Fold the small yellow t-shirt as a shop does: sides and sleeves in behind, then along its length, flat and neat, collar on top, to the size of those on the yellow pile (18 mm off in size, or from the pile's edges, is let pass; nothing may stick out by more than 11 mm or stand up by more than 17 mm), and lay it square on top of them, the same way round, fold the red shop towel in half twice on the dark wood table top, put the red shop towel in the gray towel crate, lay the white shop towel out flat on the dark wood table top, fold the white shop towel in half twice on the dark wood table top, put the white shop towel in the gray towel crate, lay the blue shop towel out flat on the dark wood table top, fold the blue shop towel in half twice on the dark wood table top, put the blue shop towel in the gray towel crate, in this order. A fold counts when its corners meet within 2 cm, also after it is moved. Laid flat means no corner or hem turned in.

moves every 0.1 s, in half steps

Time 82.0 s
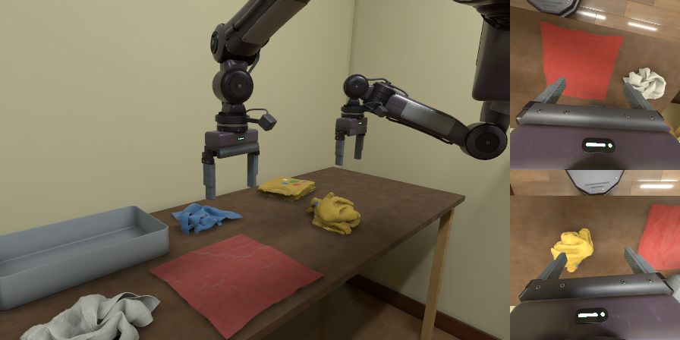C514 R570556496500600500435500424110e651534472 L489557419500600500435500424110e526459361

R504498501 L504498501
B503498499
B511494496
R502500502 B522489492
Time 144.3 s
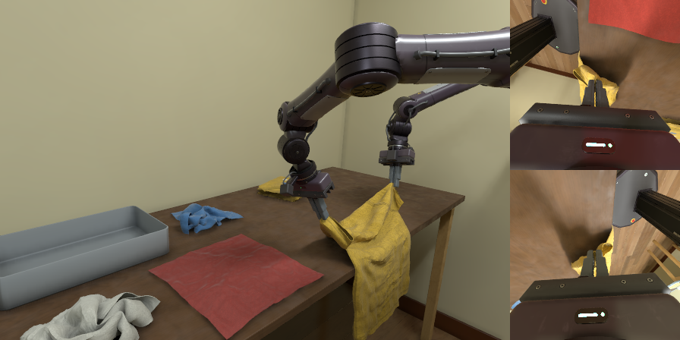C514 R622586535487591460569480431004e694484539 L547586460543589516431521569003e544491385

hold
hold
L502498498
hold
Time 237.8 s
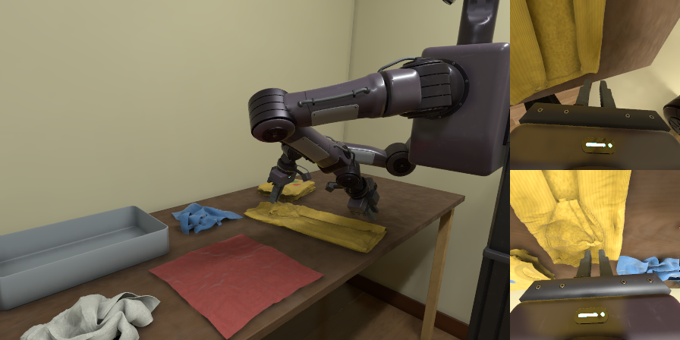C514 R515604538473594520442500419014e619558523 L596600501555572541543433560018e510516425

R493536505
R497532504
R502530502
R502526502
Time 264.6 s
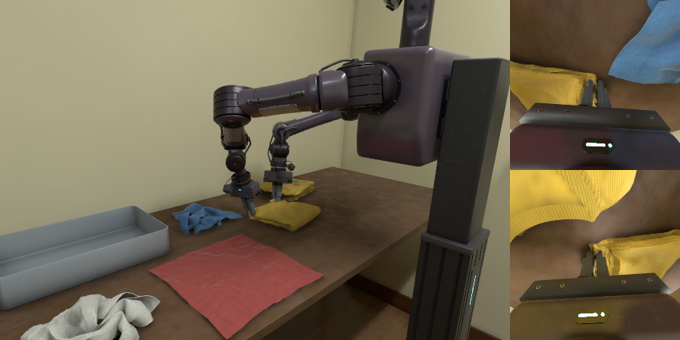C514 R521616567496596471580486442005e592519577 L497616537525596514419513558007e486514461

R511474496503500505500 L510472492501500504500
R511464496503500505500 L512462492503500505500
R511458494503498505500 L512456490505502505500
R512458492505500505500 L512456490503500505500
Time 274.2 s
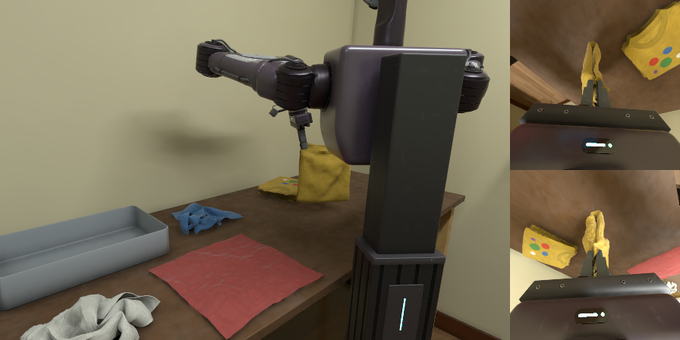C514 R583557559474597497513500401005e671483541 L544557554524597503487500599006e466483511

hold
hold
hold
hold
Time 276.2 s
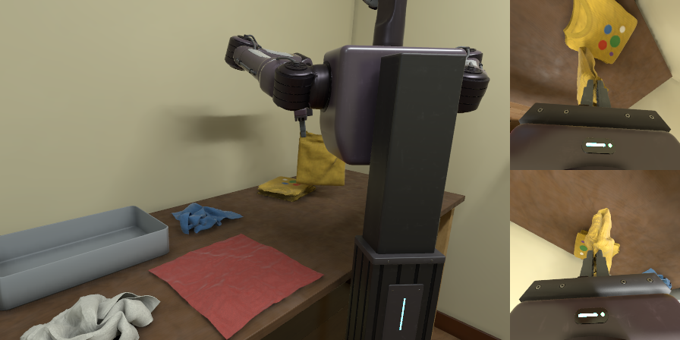C514 R587552591476594526483522404005e670481541 L548551597517597519517478596006e487476527

R489494535508514500500 L492494551511510504500
R487494534510512500500 L491496549511510504500
R485496534510512502500 L489498549509512504500
R484496531510512502500 L487498548509512504500
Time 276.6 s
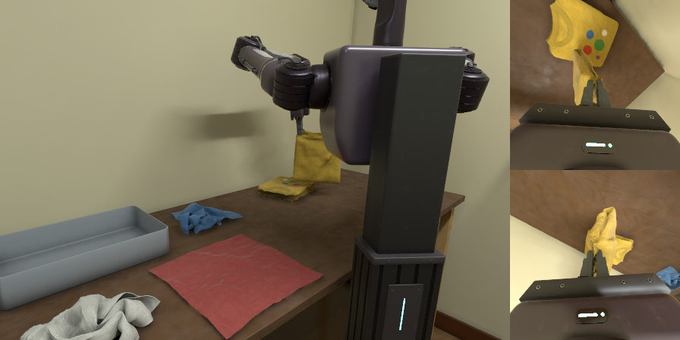C514 R584551599478592534474528407005e666481543 L546551609516596524526472593006e492476530

R482496531510512500500 L485496548511510504500
R480498531511510498500 L483498548512508502500e520502510
R478498530513510498500 L481498547514508501500
R474500532513510498500 L479498547514508501500
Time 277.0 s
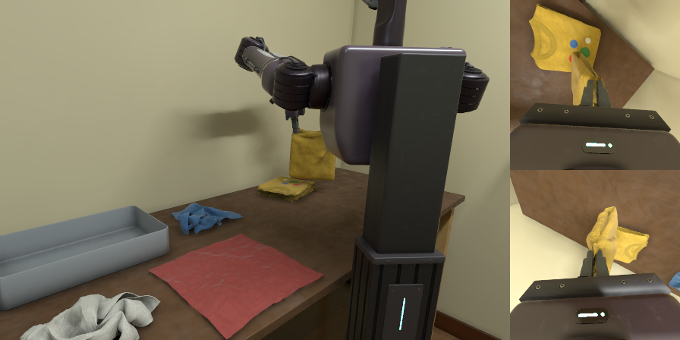C514 R579551606482589543468536412005e659481546 L542551620517593532532464588006e495476532

R471500533513510496500e451496513 L476500548514508501500
R471500535513510496500e444496514 L476502550514506501500
R468500537513510496500e442502513 L474502550514506501500
R466504536511510496500e438506513 L472502548514508501500
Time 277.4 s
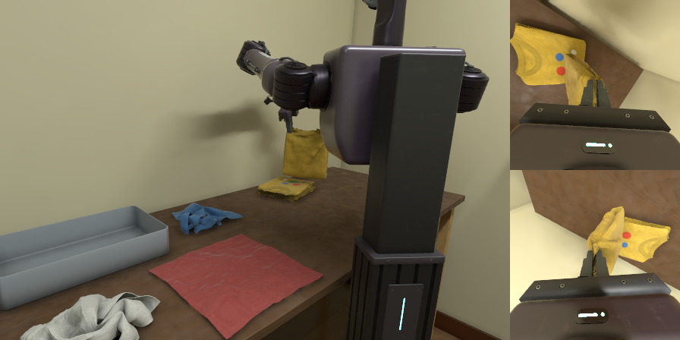C514 R572552615488585551463544418005e648480548 L536552632518590540537456582006e496479533

R465504536511510498500 L470504547514508501500
R462502538513510498500 L467504546514506501500
R463504536513510496500 L467504545514506501500
R470502529511508496500 L473502535512506500500
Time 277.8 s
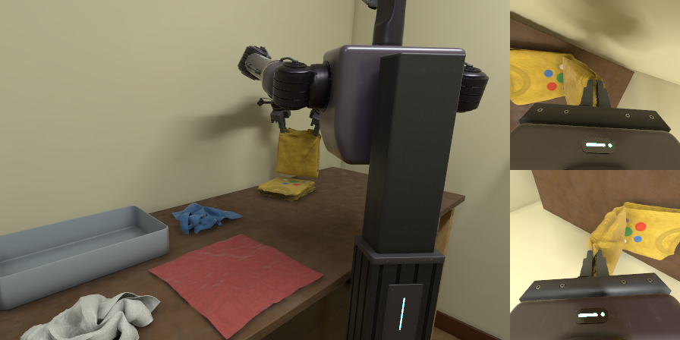C514 R564553623494581558458551425005e635482550 L529553643520586547541449575006e497483535

R478500520508504500500 L481502523508504502500
R490498508504502501500 L492498509
hold
L503498494502500500500
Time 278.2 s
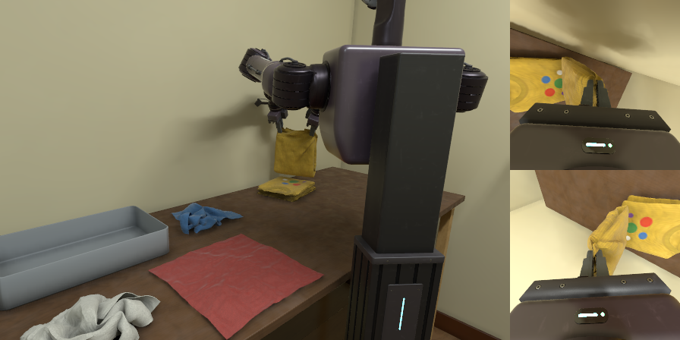C514 R561553625495580560458553426005e630483550 L527553645520585549542447574006e498484536

hold
hold
hold
hold
L503498496
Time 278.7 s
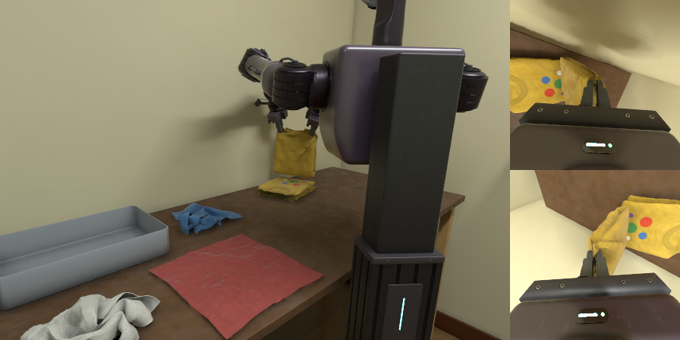C514 R561553625495580560458553426005e630483550 L527553645520584550542447573006e498485536

hold
hold
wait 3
R506502501 L506500499
R511504506 L511504504
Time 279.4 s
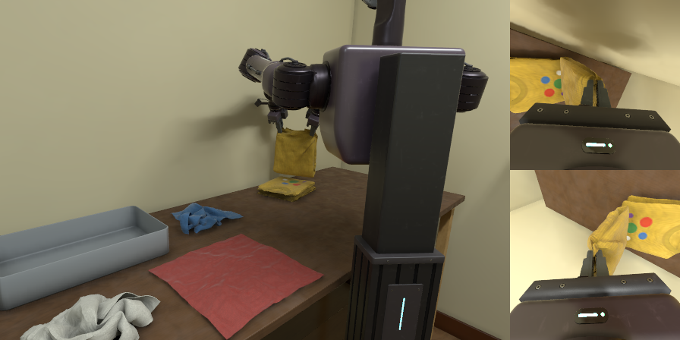C514 R562553626495580560458553426005e630483550 L528553646520584550542447573006e498485536

R516508513 L514508511502500502500
R519510516 L518510514502498502500
R521512516 L521510516502498502500
R519510516 L520510514502498502500
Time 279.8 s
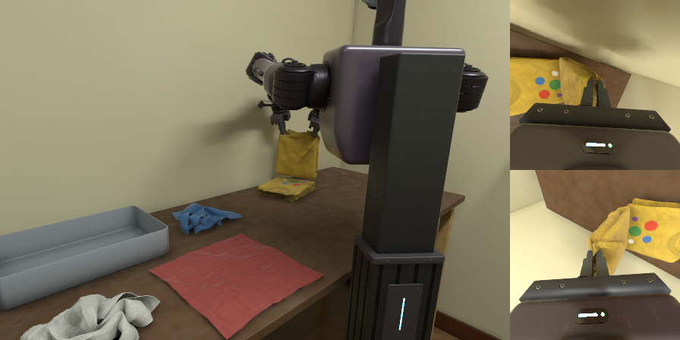C514 R565556629495580560458553426005e632485551 L531556650519584550542447574006e505488539

R516506513 L517506509
R513504509 L511504504502500502500
L504502499502500502500
L501498496
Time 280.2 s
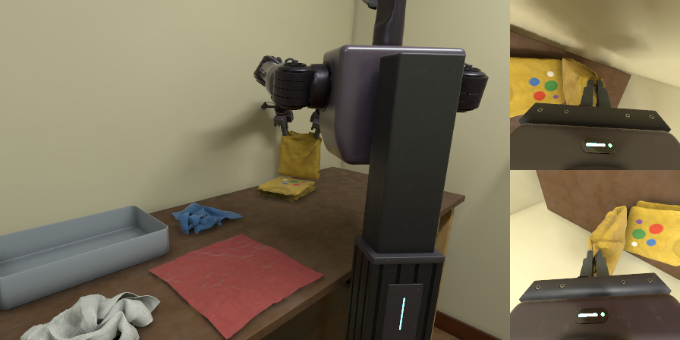C514 R567558632495580560457553426005e632486551 L534558652517584551543447573006e511490540

hold
hold
hold
hold
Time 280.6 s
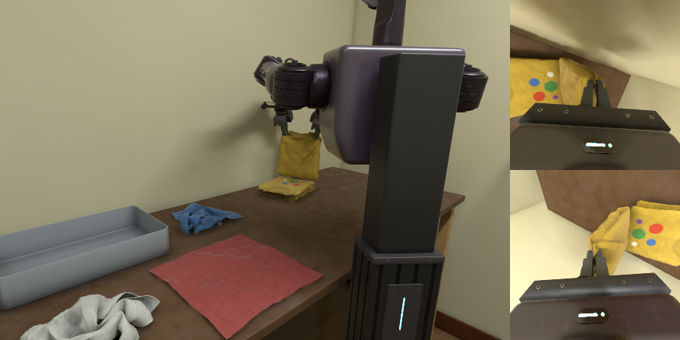C514 R567558632495580560458553426005e632486551 L533557652517584551543447573006e511490540

L502500492
L500500492
hold
hold
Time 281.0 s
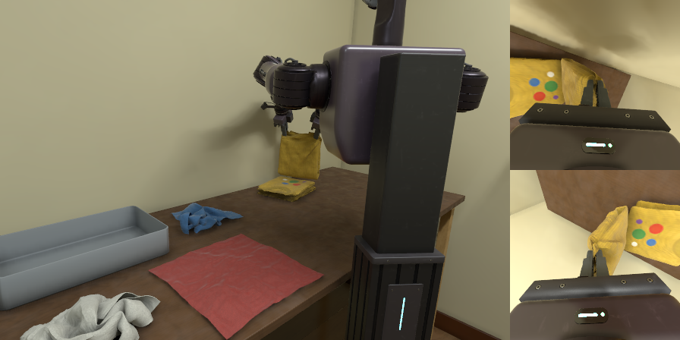C514 R567558632495580560458553426005e632486551 L533558652517584551543447573006e510490540

hold
hold
hold
hold
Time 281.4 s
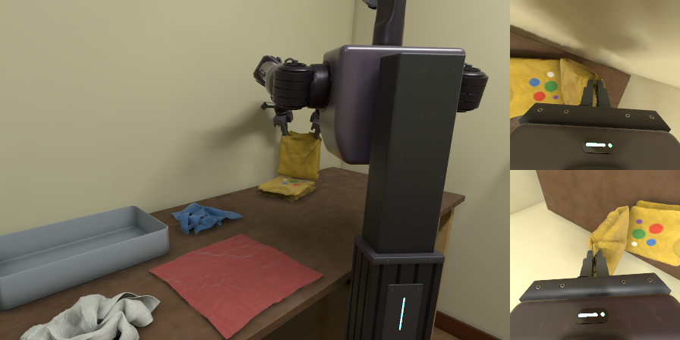C514 R567558632495580560458553426005e632486551 L533558652517584551543447573006e510490540

hold
hold
hold
hold
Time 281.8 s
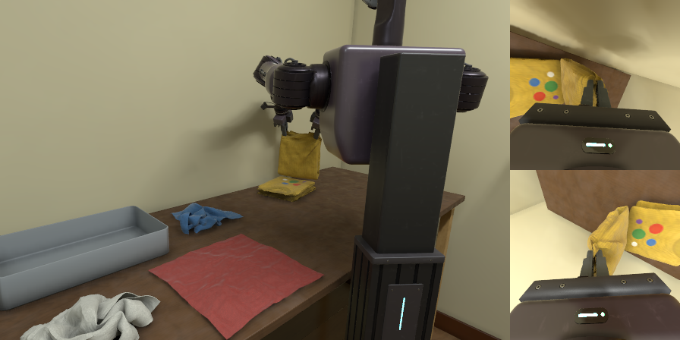C514 R567558632495580560458553426005e632486551 L533558652517584551543447573006e510490540

hold
R503502496 L502502492
R503506496502500498500 L502506492
R501510496 L499510494502500498500
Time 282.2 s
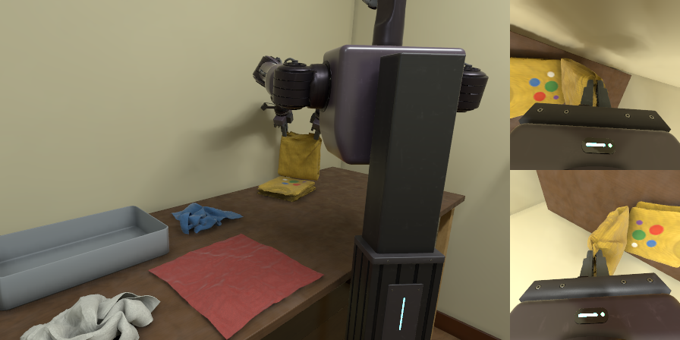C514 R567559632495579561458554427005e632486551 L533559652517584551542447573006e510490540

R499512496 L499514494
R501514494504502499500 L498516489502500498500
R500514492 L498516487
R495514485504500499500 L493516482503502496500
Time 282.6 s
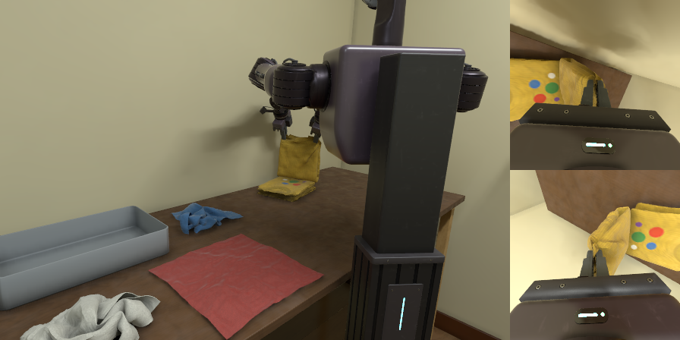C514 R567562631496578562458555428005e632488551 L533562651519583552542445572006e506491539

R490516478 L492516476
R485518471502500498500e486508499 L484516468503502496500
R482516466504500499500e484504499 L483516464503502494500
R483516464505500497500 L479518461501502494500
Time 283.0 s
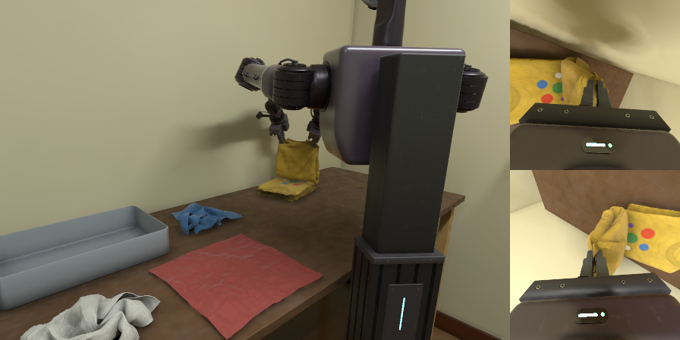C514 R563566625497577564459557429005e631489551 L529567644522582553541442571006e495492536

R483518462505500497500 L481518462501502494500
R484520464 L484518464503504494500
R486520469504502499500 L488520469503504494500e470506484
R485522471505502497500 L487522471503504494500e474506485
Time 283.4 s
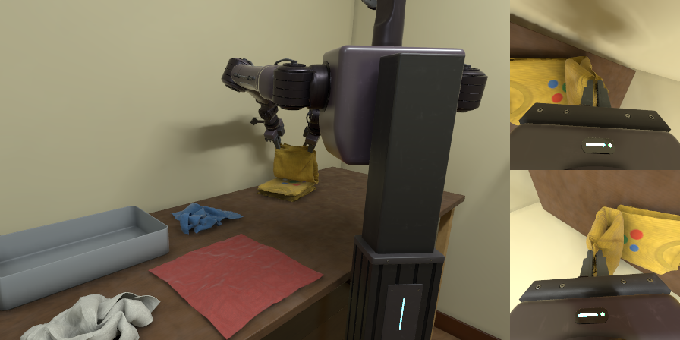C514 R559571618499575566460560431005e627491551 L525571638527580554540440569006e485493531

R488524469505500497500 L488522469503504494500e472518484
R488524469507500497500 L484524468501504494500e471520482
R487524471 L485522471503504494500
R485526471504500499500 L486526469503504494500
